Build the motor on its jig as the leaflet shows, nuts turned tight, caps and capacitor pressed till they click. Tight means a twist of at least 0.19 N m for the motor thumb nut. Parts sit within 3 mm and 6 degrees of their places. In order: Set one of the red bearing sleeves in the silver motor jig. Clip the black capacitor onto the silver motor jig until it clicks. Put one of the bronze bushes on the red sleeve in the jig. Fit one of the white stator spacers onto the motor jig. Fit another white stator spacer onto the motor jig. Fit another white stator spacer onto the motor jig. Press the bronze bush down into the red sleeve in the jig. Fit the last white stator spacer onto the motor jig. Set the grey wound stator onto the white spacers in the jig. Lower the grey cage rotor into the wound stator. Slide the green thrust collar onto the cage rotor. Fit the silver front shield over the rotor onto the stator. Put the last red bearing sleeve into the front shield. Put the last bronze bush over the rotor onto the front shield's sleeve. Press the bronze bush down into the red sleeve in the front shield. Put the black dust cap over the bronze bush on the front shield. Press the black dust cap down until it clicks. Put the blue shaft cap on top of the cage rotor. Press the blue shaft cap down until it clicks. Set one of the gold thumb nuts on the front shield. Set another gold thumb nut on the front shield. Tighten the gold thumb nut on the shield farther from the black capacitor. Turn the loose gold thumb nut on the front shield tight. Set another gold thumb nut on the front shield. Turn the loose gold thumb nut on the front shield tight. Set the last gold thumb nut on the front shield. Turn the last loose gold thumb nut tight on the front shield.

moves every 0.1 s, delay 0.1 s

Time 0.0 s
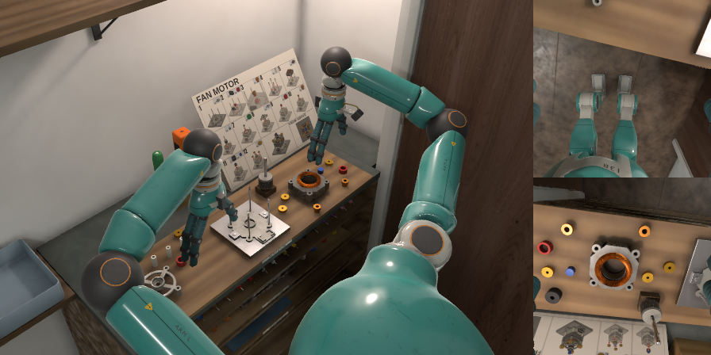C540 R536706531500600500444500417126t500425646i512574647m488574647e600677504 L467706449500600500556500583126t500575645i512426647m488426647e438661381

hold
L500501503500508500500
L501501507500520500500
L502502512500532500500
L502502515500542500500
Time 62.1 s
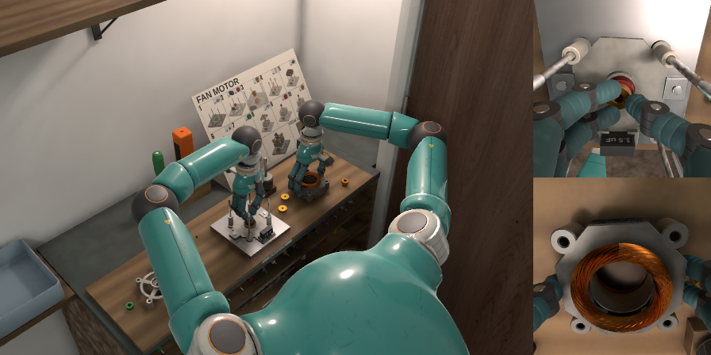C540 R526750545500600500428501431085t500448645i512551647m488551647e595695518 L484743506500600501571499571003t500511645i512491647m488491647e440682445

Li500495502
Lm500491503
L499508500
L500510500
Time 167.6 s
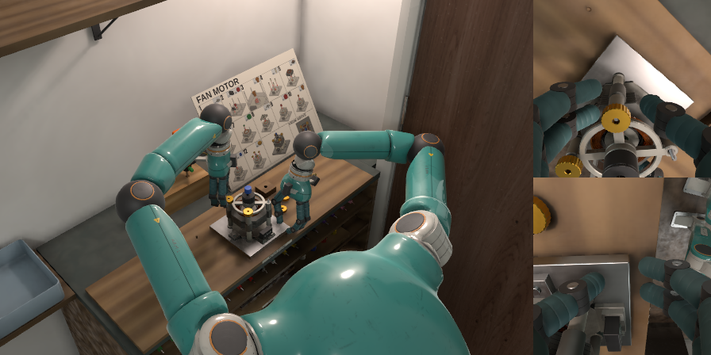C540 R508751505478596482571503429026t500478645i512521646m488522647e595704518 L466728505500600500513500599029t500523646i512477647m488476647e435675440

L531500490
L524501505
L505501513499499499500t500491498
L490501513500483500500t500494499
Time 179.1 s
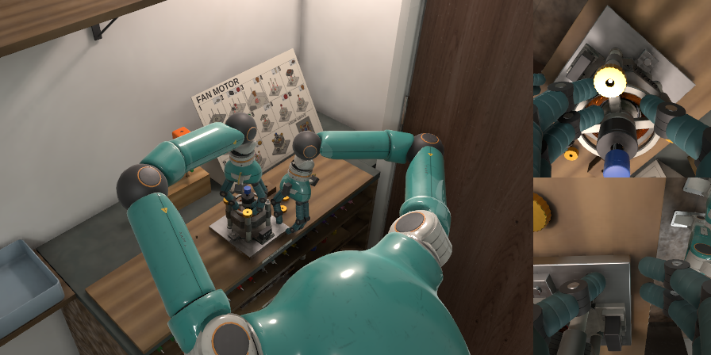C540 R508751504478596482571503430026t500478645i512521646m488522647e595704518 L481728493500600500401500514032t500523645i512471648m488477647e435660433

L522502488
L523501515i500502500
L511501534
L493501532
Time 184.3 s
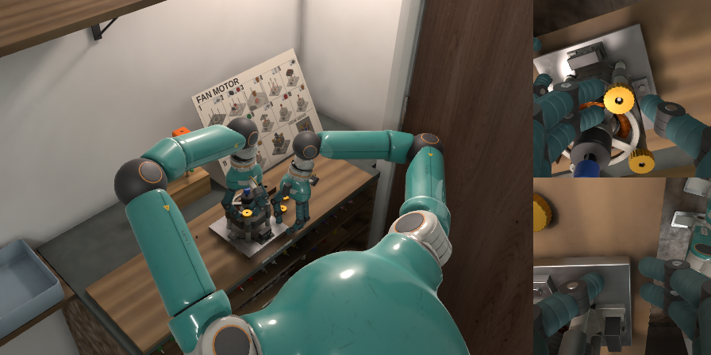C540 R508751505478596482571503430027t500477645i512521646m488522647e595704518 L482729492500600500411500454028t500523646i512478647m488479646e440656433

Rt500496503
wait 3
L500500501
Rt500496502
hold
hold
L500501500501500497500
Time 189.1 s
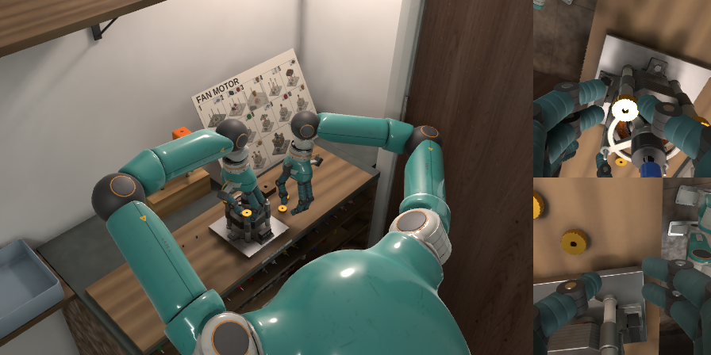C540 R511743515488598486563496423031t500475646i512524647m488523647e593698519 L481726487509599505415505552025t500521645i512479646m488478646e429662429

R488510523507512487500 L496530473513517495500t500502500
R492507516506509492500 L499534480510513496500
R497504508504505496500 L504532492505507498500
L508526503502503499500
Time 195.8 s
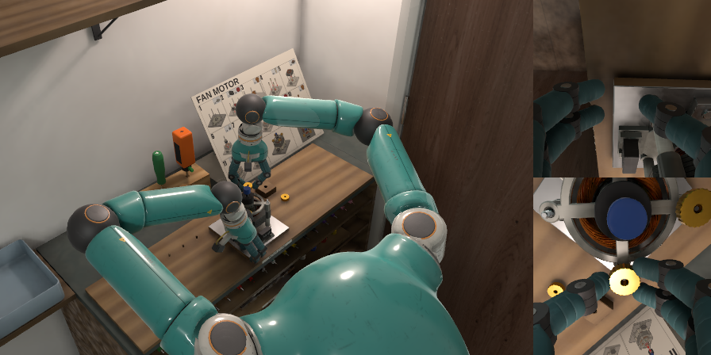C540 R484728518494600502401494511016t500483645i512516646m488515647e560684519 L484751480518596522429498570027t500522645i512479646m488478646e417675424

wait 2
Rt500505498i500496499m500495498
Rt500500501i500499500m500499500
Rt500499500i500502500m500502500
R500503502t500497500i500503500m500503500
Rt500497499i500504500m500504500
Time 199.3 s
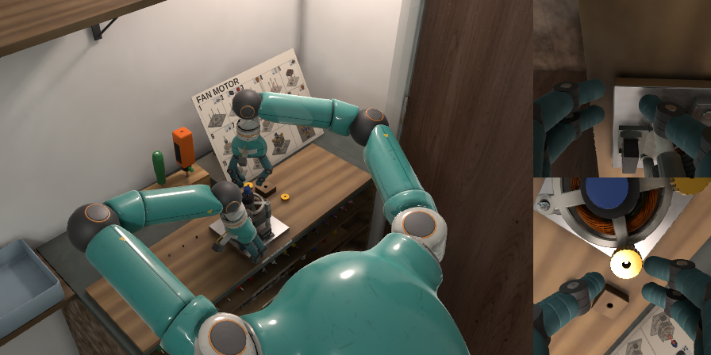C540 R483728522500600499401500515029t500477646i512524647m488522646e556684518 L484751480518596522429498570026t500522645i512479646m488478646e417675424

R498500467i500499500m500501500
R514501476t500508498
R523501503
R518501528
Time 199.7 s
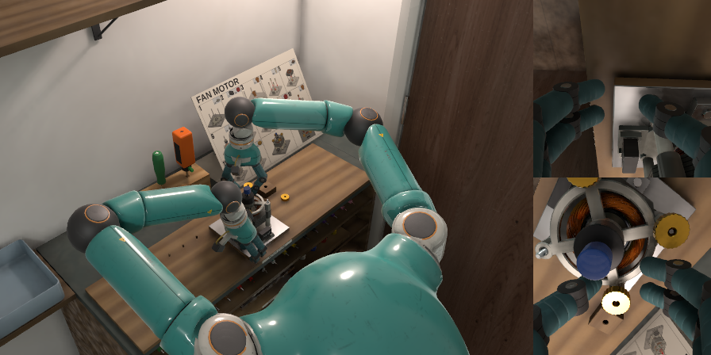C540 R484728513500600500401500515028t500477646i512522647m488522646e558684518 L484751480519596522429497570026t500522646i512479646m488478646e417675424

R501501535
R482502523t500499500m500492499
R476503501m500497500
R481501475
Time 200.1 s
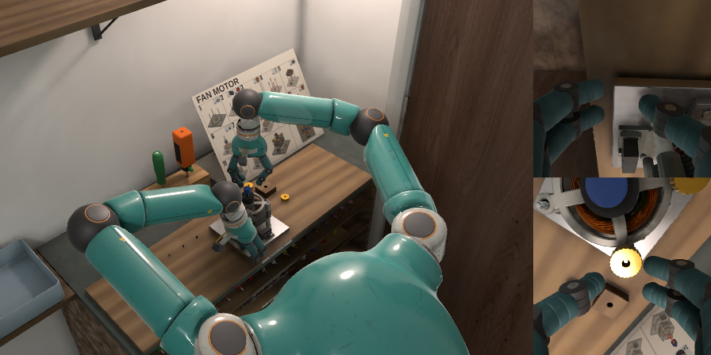C540 R483728523500600499401500515029t500477645i512523647m488523647e556684518 L484751480518596522429497570026t500522646i512479646m488478646e417675424

R498500467t500502500e499495499
R514501476t500509499
R524501502 Lt500506502
R518502527t500502500
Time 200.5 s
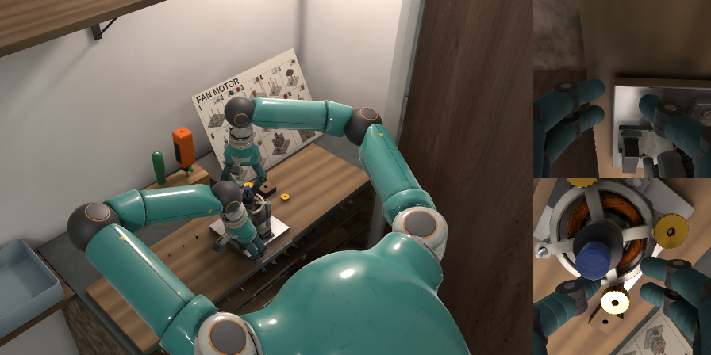C540 R482728513500600500401500515029t500476646i512522647m488522647e555683517 L484751480519596522429497570027t500522646i512479646m488478646e417674424

R501501535
R482502524t500499500m500492498
R476502501m500497499
R481500474m500499500 Lt500506502
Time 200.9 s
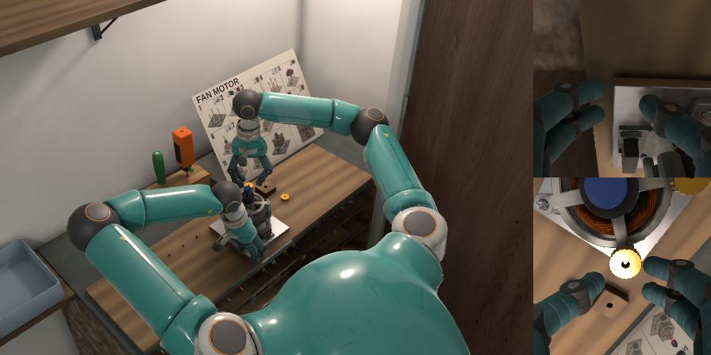C540 R482729523500600499401500515028t500477646i512523647m488522647e553685517 L484751480518596522429497570027t500522645i512479646m488478646e417674424

R498500466t500502499
R514501476t500509498e518498504
R523501503e525497505
R518500528t500502500 Lt500505502
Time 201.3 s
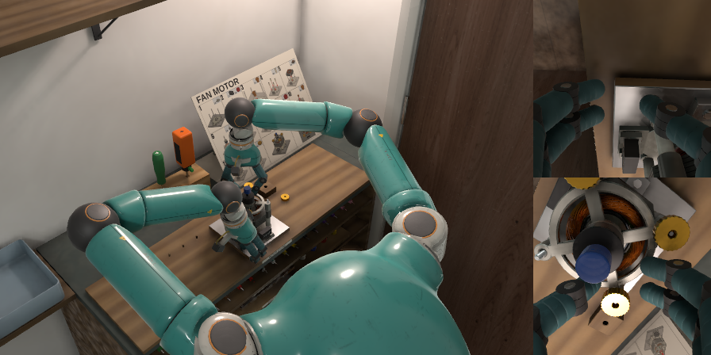C540 R482729513500600500401500514029t500476645i512522647m488522647e555684518 L484751480519596522429497571027t500522645i512479646m488478646e417675424

R502501535
R482502523m500493498
R476502501t500499500
R481500474
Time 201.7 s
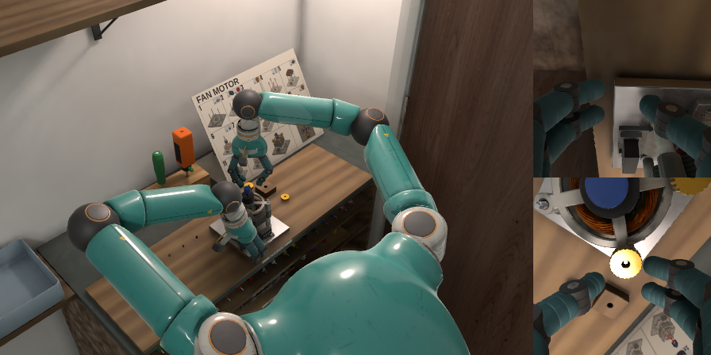C540 R482729523500600499401500515028t500477645i512523647m488522647e553685517 L484751480518596522429497571027t500522645i512479646m488478646e417675424

R497500466m500501500 Lt500505503
R514501476t500509499
R524502502t500505499m500501500
R518501528t500502500e519498504
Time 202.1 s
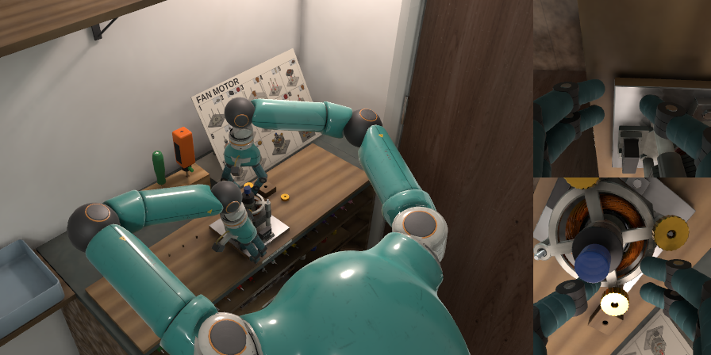C540 R482728513500600500401500514030t500475646i512522647m488522646e555685518 L484751480519596522429497571027t500522645i512479646m488478646e417675424

R501501534m500497500
R482501523m500492499
R475501501m500497500
R481500475
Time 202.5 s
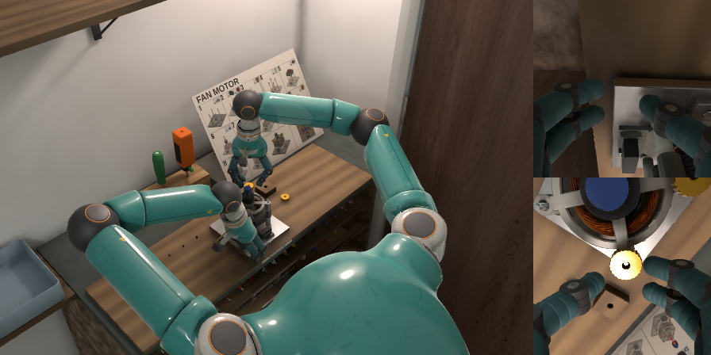C540 R484729523500600499401500515029t500477646i512523647m488523647e556684518 L484751480518596522429497571027t500522645i512479646m488478646e417675424

R497500466t500502499
R514501475t500509498
R524501502
R518501528t500501500 Lt500504502
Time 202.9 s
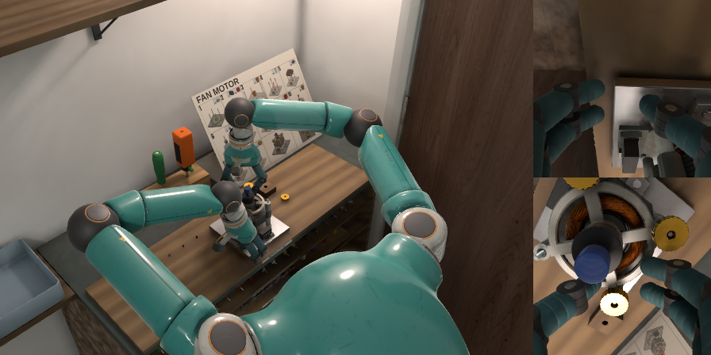C540 R482728513500600500401500514029t500476646i512522647m488522647e555684518 L484751480519596522429497571027t500522645i512479646m488478646e417675424

R501501534m500497499
R482502523m500492498e480499496
R475502501m500497499e476498494
R481500474m500499500e482496495
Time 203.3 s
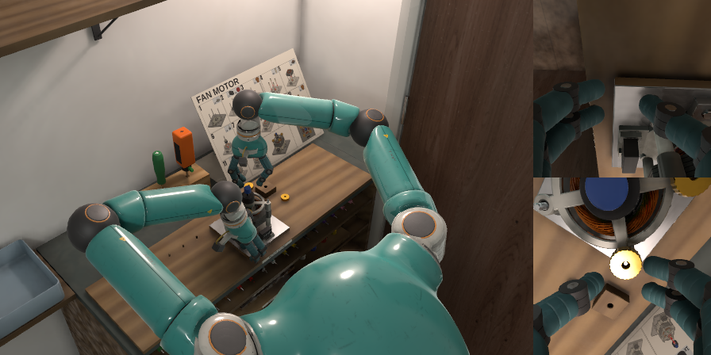C540 R484729523500600499401500515029t500477646i512523647m488522647e556685518 L484751480518596522429497571027t500522645i512479646m488478646e417675424

R497501466
R514501476t500510498
R524502502t500505499
R518500528t500501500
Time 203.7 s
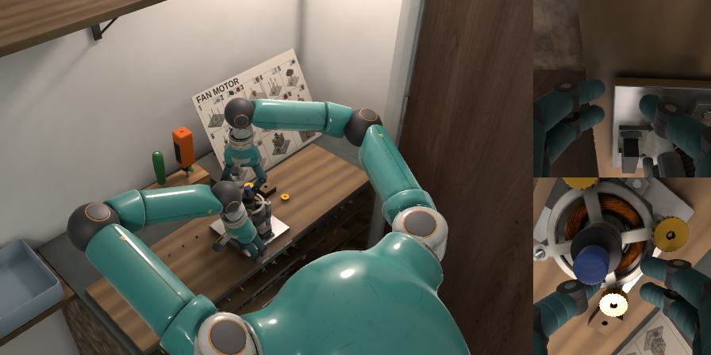C540 R484729513500600500401500515028t500477646i512522647m488522647e558684518 L484751480519596522429497571027t500522645i512479646m488478646e417674424

R505501529
R493502507m500493498
R490502493
R493501493i500496499m500499500
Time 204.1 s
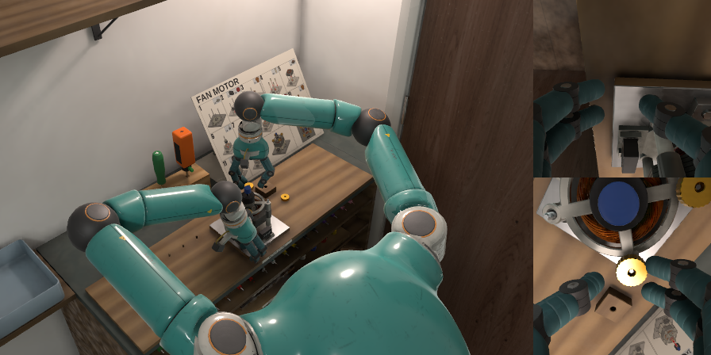C540 R485729519500600500401500515029t500477646i512524647m488522647e557685518 L484751480519596522429497571027t500522645i512479646m488478646e417674424

Ri500499500
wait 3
R499500501
R498500501m500501500 Lt500504502
hold
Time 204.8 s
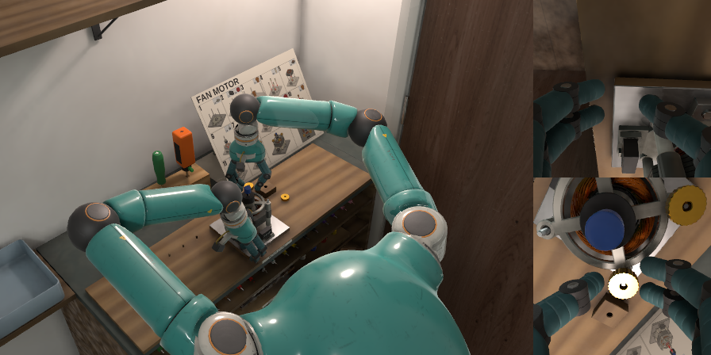C540 R484729518500600500401500515028t500477646i512522647m488521647e556685518 L484751480519596522429497571027t500522645i512479646m488478646e417674424

hold
hold
R497501511
R493502518
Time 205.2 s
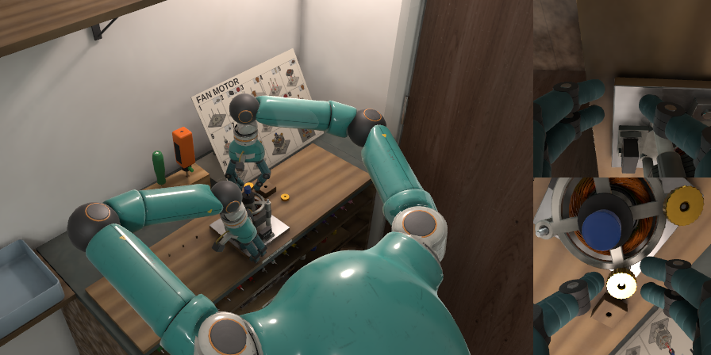C540 R483729518500600500401500515028t500477646i512522647m488522647e556685518 L484751480519596522429497571027t500522645i512479646m488478646e417674424

R489502498500499500500 Lt500503502
R489501475e491495497
R504500472t500504499e507496501
R520500488t500507498e523500505
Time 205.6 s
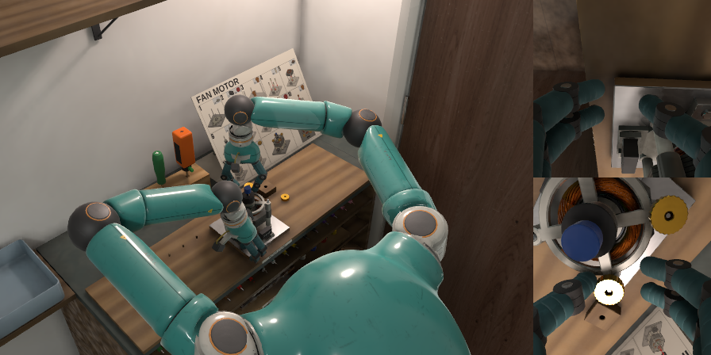C540 R480729515500600500401500514032t500473646i512522647m488522647e553685517 L484751480518596522429497571027t500522645i512479646m488478646e417674424

R523501516t500503499e524502505
R510500534t500501500e510501502
R491502531t500499500m500492498e490500498
R478503515t500499500i500496499
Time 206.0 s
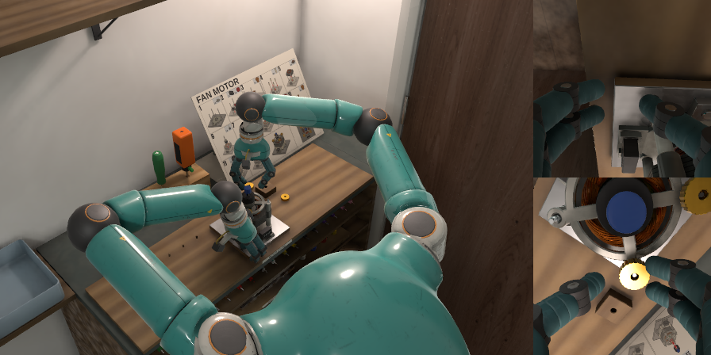C540 R485729522500600500401500514030t500477645i512525648m488524647e558685518 L484751480519596522429497571027t500522645i512479646m488478646e417675424

R477501487m500498500
R489500468
R506500468t500505499
R521500486t500509499 Lt500504502
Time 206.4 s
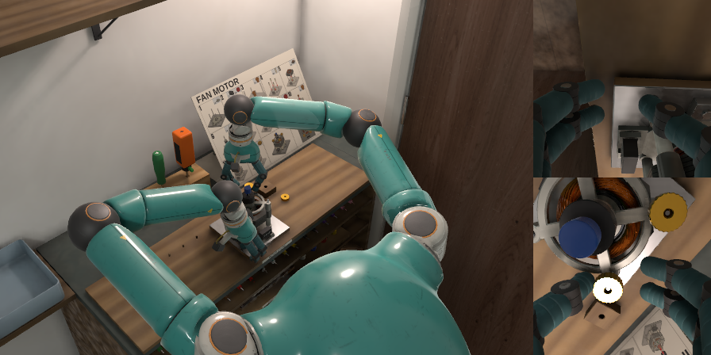C540 R480729515500600500401500513032t500473646i512522647m488522647e553685517 L484751481518596522429497571027t500522645i512479646m488478646e417674424

R522501516t500503500
R510501534
R492502531t500499500m500493498
R478502516
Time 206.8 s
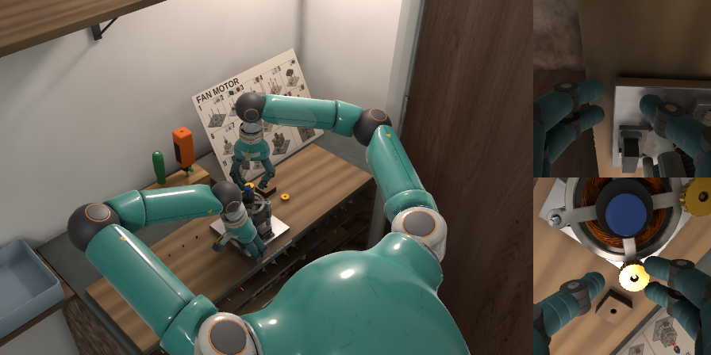C540 R485729522500600500401500514029t500477646i512525647m488523647e558685518 L484751480519596522429497571027t500523645i512479646m488478646e417675424

R477501487
R488500470e491496497
R501500478t500505499m500501500e505495501
R512500501500498501500t500510498
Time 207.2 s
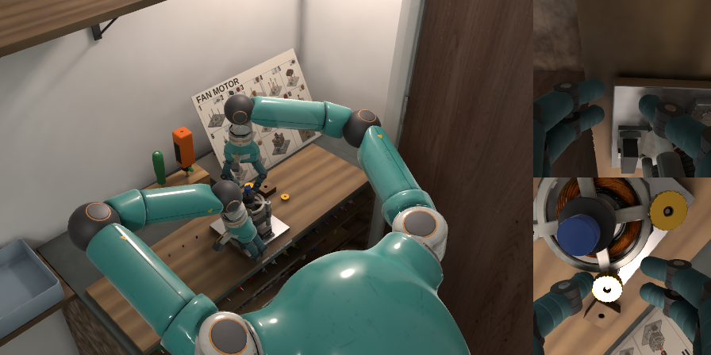C540 R480729516500600500401500513033t500471646i512522647m488522646e553685517 L484751481518596522429497570027t500522645i512479646m488478646e417675424

R513501511500483500500t500506499 Lt500503502
R505500506499466500500t500502500
R500501501499458500500t500499500
R499501501500460500500
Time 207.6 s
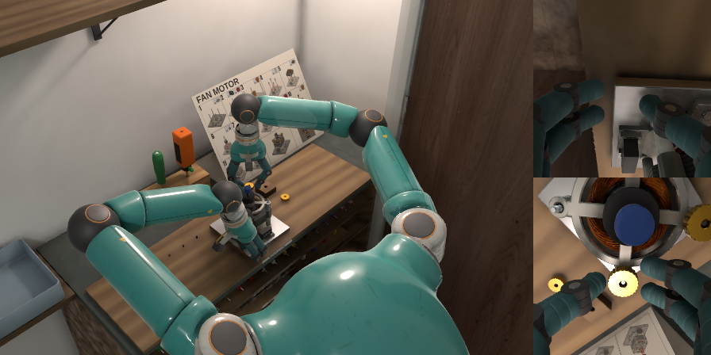C540 R484729518500600500404500473027t500478645i512522647m488522646e557686518 L484751481519596522429497571027t500522645i512479646m488478646e417675424

R499501501500474500500 Lt500503502
hold
hold
hold
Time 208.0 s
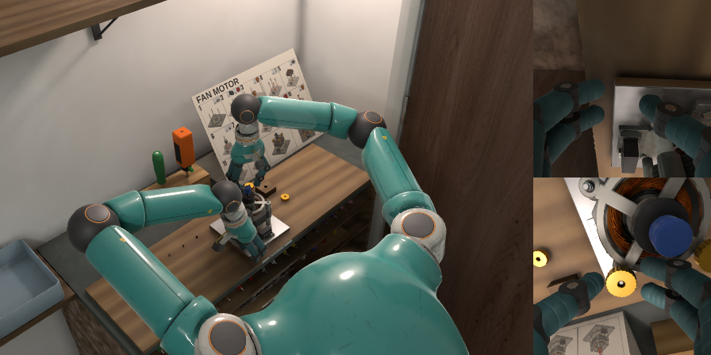C540 R484729518500600500412500452028t500477645i512522647m488522646e556687518 L484751481519596522429497571027t500522646i512479646m488478646e417675424

R501501502499500502500
R502501504498500504500t500504500i500495500m500496500
Ri500494500
R500500502499501501500t500504500m500496500
Rt500504500i500494499m500496500
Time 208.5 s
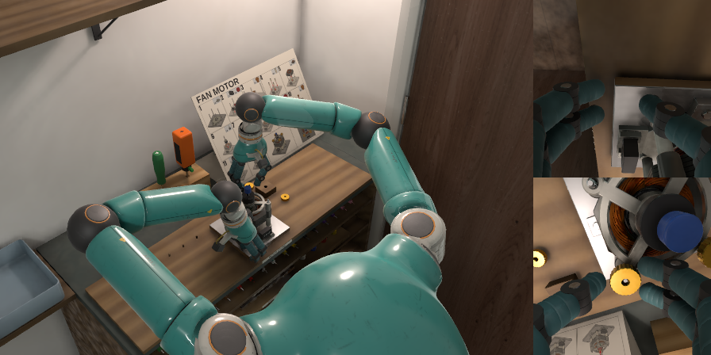C540 R485729519496600498412496452022t500480645i512519647m488520646e559688519 L484751481519596522429497571027t500522646i512479646m488478646e417675424

Rt500504500i500500499m500496500
Rt500499500m500496500
Rt500501499i500497499m500499499
Rt500505499i500493499m500497499 Lt500503501
Rt500508497i500492498m500495498
Rt500507498
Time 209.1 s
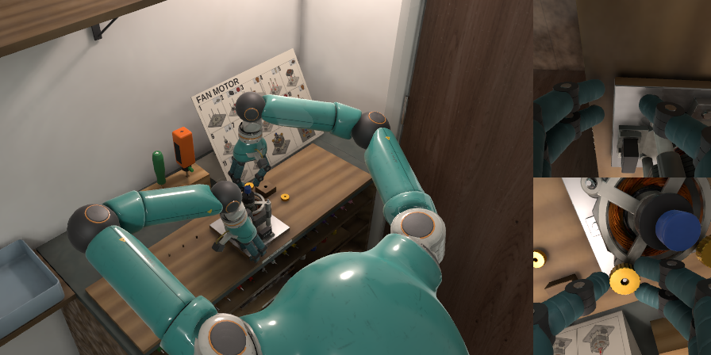C540 R484729519496600498412495452017t500483645i512517647m488517646e559688519 L484751481519596522429497571027t500522645i512479646m488478646e417675424

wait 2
Rt500512495i500489496m500490497
R499501501500502500500t500520491i500482493m500484494 Lt500502502
R500501501500516500500t500524488i500479491m500481492
R500501500500532500500i500479491
R500501500500540500500t500527486i500477490m500479491
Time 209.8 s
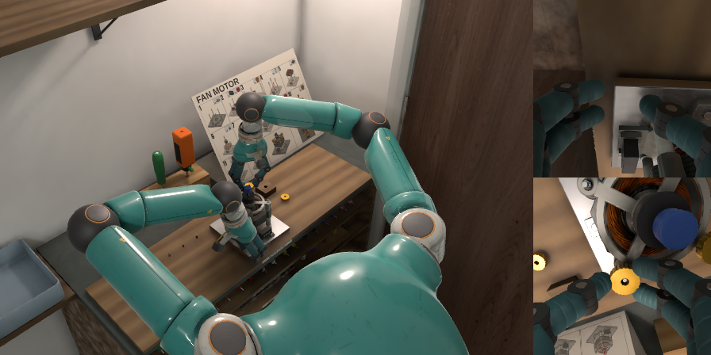C540 R484729519496600498408495461015t500484645i512516646m488516646e559688519 L484751481519596522429497571027t500522645i512479646m488478646e417675424

R500500500500541500500t500530483i500474488m500476489
R500500500500542500500t500532480i500472486m500474487e502493500
R500500500500539500500
R500500501500525500500i500474487
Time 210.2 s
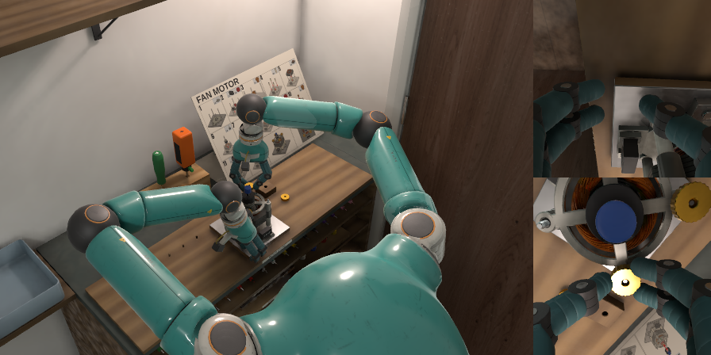C540 R485729518495600501403495526013t500485644i512515646m488516646e560686519 L484751481519596522429497571027t500522645i512479646m488478646e416676424

Rt500531481m500473487 Lt500502502
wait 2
Rt500517492i500486494m500486494
Rt500501500i500499500m500499500
Rt500499500i500501500m500501500
Rt500498500i500503500m500502500
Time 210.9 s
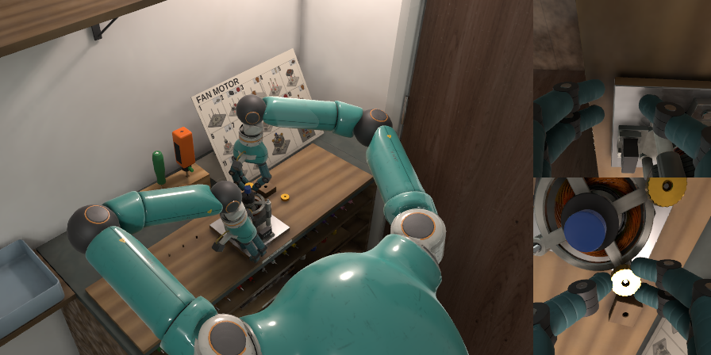C540 R485729518495600502408495539016t500484645i512516647m488518647e560686519 L484751481519596522429497571027t500522645i512479646m488478646e416676424

Rt500497500i500504500m500503500
hold
Lt500503502
Ri500501499
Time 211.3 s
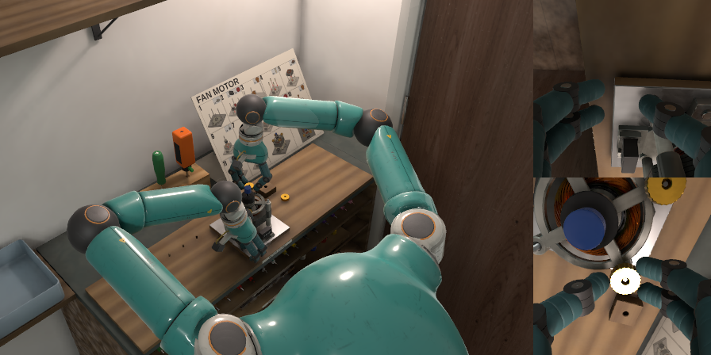C540 R485729519495600502408495539023t500480645i512520646m488521647e560686519 L484751481519596522429497571027t500522646i512479646m488478646e416676424

Rt500500499
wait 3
R499501501500483500500
R499501501500467500500
R499501500500460500500t500498501i500501501
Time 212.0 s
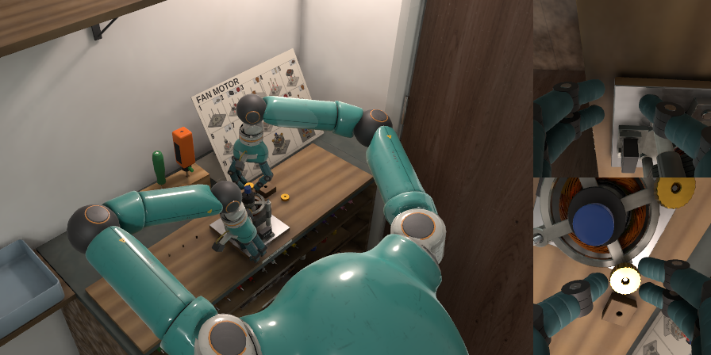C540 R485729519495600501403495524023t500480644i512520646m488521647e560686519 L484751481519596522429497571027t500522646i512479646m488478646e416676424

R499501500500459500500m500501500
R499501501500459500500t500497501i500501501e499501500
R499501501500462500500t500498501i500501500
R499500500500476500500
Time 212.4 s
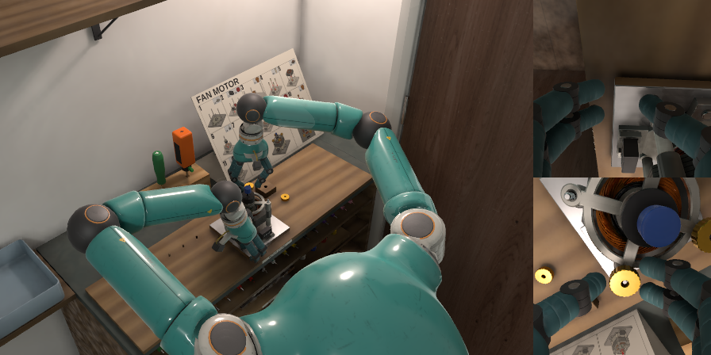C540 R485729519495600499406495465026t500478645i512521647m488522647e560688519 L484751481519596522429497571027t500522646i512479646m488478646e417675424

R499501500500491500500
Lt500503501
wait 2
R499501503499500500500
R499500504t500504500i500496500m500495500
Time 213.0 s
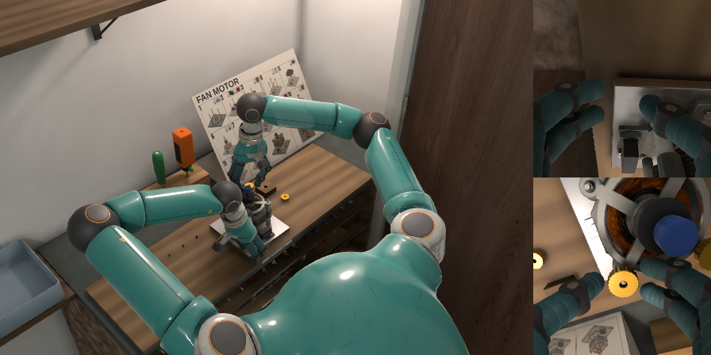C540 R484729519495600498412495452028t500477645i512522647m488522647e559688519 L484751481519596522429497571027t500522645i512479646m488478646e417675424

Rt500505500i500495500 Lt500502502
Rt500505500m500495500
R499501501t500505500i500495500m500495500
Rt500501500i500499500m500495500
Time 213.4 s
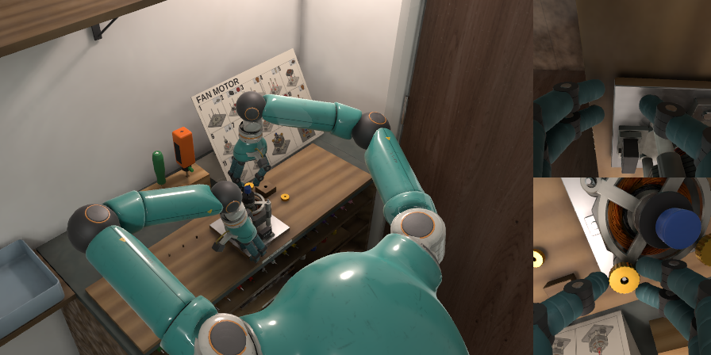C540 R484729519495600497412494452020t500481646i512519647m488518647e559688519 L484751481519596522429497571027t500522645i512479646m488478646e417675424

Rm500494500
Rt500504499i500497499m500498499
Rt500509497i500494498m500496498
hold
Ri500494498m500495498
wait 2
Rt500514494i500489496m500490496
R500501500500502500500t500522490i500482493m500483493
R500501500500514500500t500526487i500479492m500480492
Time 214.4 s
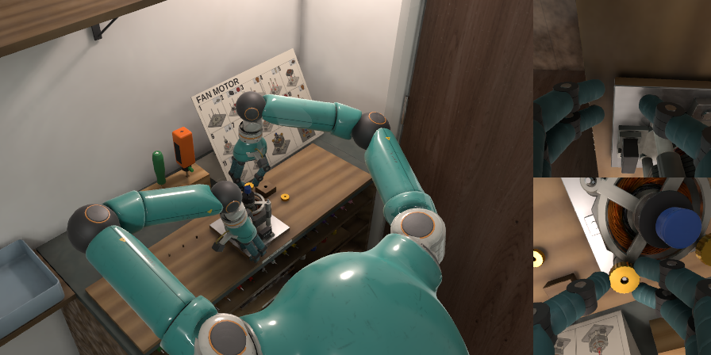C540 R484729519495600497412494452016t500483645i512517646m488515646e559688519 L484751481519596522429497571027t500522645i512479646m488478646e417675424

R500500500500527500500
R500500500500534500500m500481492
R500500500500533500500t500528484i500478490m500478489e501496500
R499500501500522500500t500531482i500476488m500475487
